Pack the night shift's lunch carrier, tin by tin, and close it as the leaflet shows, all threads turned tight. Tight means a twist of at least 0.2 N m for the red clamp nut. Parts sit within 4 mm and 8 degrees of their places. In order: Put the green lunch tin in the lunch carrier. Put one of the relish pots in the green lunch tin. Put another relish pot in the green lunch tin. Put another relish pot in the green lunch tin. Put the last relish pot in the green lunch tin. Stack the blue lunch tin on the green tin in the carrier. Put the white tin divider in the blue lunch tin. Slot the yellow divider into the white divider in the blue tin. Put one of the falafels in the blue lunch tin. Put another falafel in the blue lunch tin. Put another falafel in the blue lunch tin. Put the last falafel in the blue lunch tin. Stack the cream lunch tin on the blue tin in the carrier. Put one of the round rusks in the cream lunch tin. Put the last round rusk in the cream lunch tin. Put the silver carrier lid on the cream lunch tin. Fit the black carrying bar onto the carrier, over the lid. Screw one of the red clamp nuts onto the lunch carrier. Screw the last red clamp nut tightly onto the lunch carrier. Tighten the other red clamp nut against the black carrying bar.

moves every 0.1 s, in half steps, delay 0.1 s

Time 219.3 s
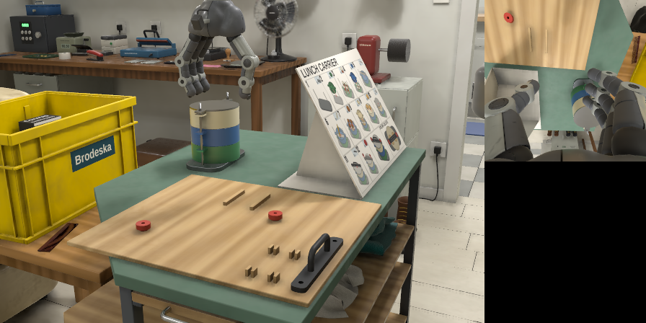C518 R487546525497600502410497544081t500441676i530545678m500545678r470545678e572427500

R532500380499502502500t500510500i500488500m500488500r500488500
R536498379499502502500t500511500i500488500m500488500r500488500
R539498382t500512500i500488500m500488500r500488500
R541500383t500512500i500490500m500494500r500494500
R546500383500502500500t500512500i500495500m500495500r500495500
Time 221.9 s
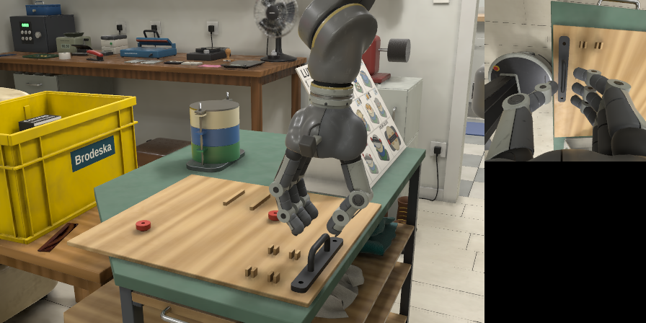C518 R526584436494600503413493548025t500474676i530523678m500523678r470523678e568427456

R500526500
R502512501
hold
hold
Rt500504500i500496500m500496500r500496500
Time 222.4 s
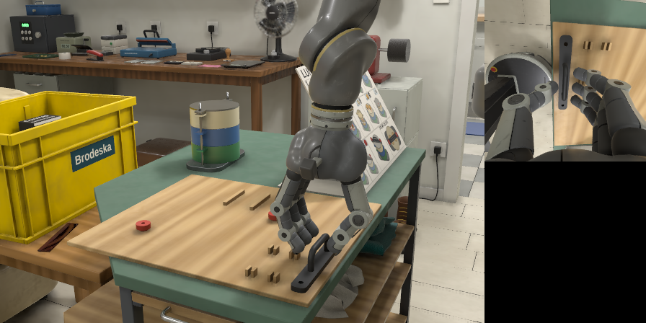C518 R526589436494600503413493548025t500475676i530523678m500523678r470523678e566430455

Rt500505500m500495500
Rt500505500i500495500m500495500r500496500
Rt500505500i500495500m500495500r500495500
Rt500505500i500495500m500495500
Rt500505500i500495500m500495500r500496500
Rt500505500i500495500m500495500r500495500
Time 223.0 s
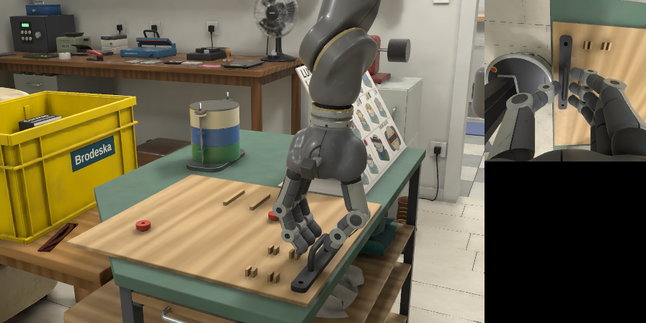C518 R526589436494600503413493548011t500482676i530516678m500516678r470516678e566429455

Rt500505500i500495500m500495500
Rt500500499i500495500m500499500r500495500
Rt500499500i500501500r500495500
Rt500508497i500497498m500495498r500497499
Rt500516494i500494497m500492497r500495497
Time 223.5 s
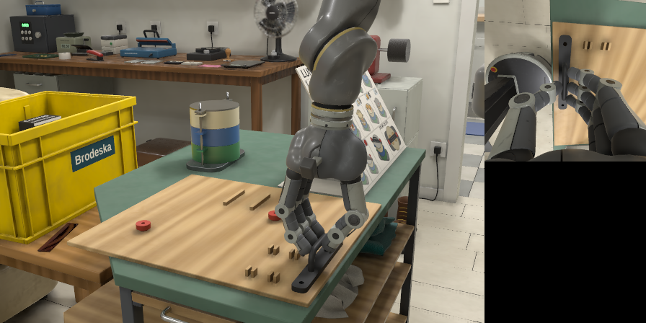C518 R526588436494600503413493548008t500482676i530512678m500513679r470512679e566429455

Rt500522490i500490496m500489496r500493496
Rt500520491r500492496
Ri500490496
Rm500489495r500491496
hold
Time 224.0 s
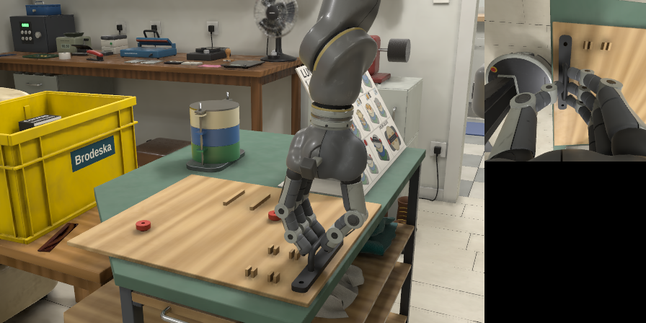C518 R526589436494600503413493548004t500485676i530512678m500513678r470512678e566429455

R500498500
R500492500
R499482502
R499464504
R497450507e527472529
R493454525e526474539
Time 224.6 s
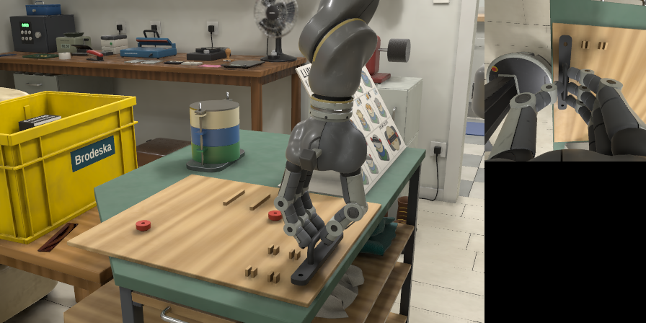C518 R526583437494600503413493548004t500485676i530512678m500513678r470512678e570425458

R486462550e519480546
R473464579e517482558
R465460600e517484568
R462456614500498500500e520484572
R462454620e524486569
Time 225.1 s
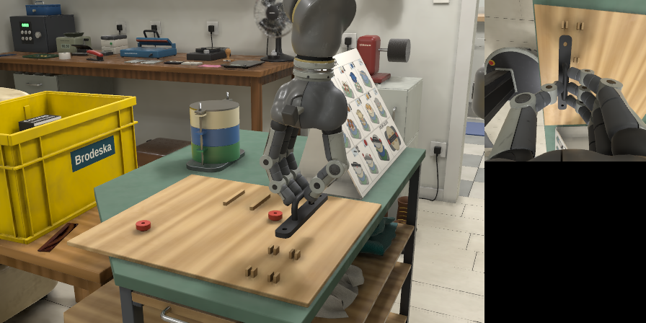C518 R519571456494600503412493548004t500485676i530512678m500513678r470512678e576420475

R459454621
R459454621
R459452621503498499500
R460452620
R460454620500498500500
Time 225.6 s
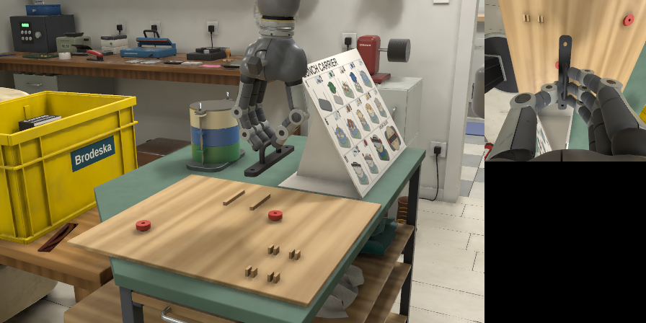C518 R508558490494600503412493546004t500485675i530512678m500513678r470512678e581418490

R459454621500498500500
R459454621
R460456620
R460456620502498501500
R459456621
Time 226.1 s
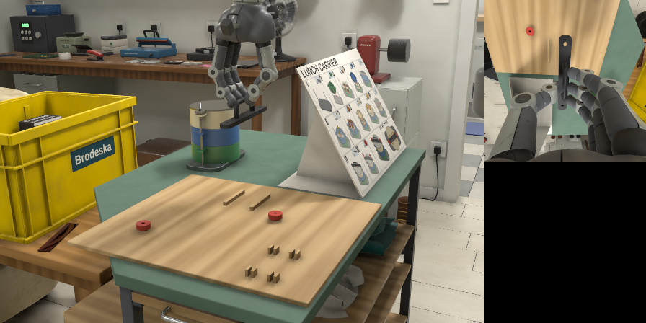C518 R497545523494600503411493545004t500485675i530512678m500513678r470512678e580422502

R459462621500498500500
R460472620
R460484620
R460492620502498501500
R460496620
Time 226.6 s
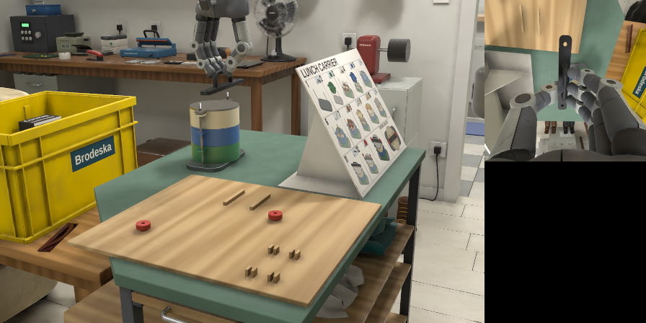C518 R486538557495600502410494544004t500485675i530512678m500513678r470512678e572436517

R462498614
R467500594
R475500574
R483498545501498503500
R492498522
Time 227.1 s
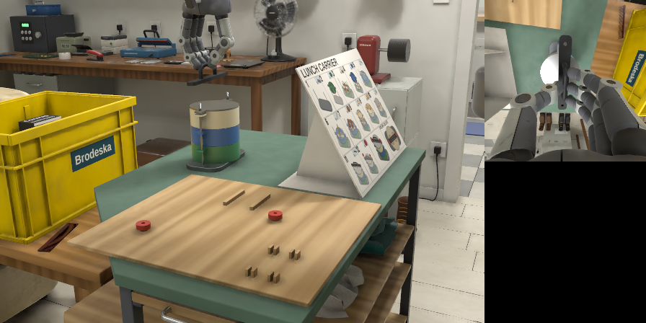C518 R477538582495600502410494543004t500485675i530512678m500513678r470512678e563455528

hold
R497498501
R498498499502500501500
hold
hold
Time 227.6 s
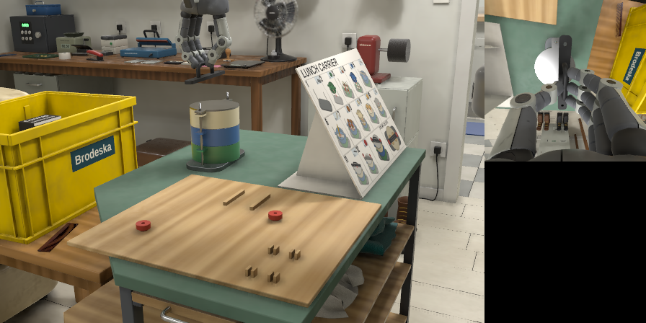C518 R476537584494600503410493542004t500485675i530512678m500513678r470512678e562455528

R518512492502500505500
R536526484504502508500
R532534484e535462502
R513544494
R500544500t500517492m500488495
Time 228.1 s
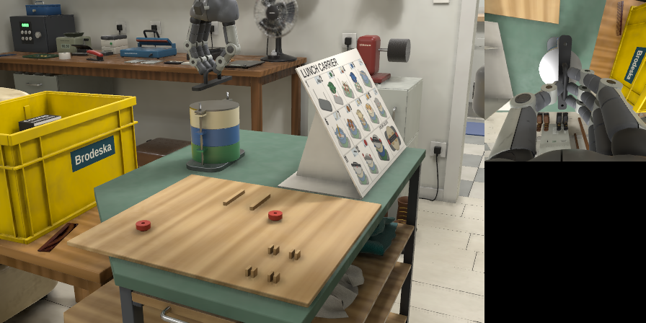C518 R481543581490599505410489543004t500485675i530512678m500513678r470512678e569448528

R500526500
R501512498
R500510500
R500508500
hold
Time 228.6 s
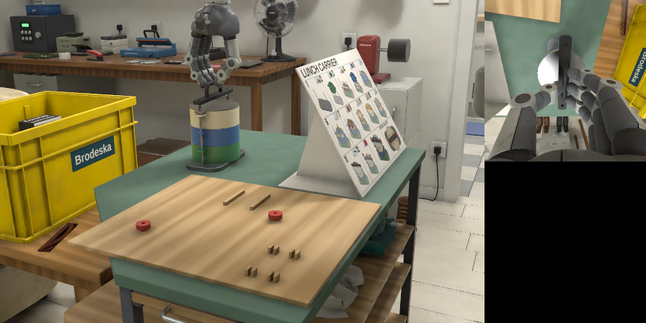C518 R481550581491599505410490543004t500485676i530512678m500512678r470512678e568450529

R500498500
hold
hold
hold
R500502500
R498506499499500497500
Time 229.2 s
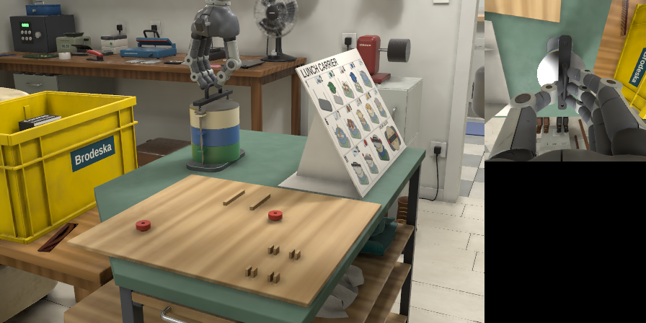C518 R481550581490599505410489543004t500485676i530512678m500512678r470512678e568450529

R498506499
R500506500499500497500
R500508500
R500510500
R500510500
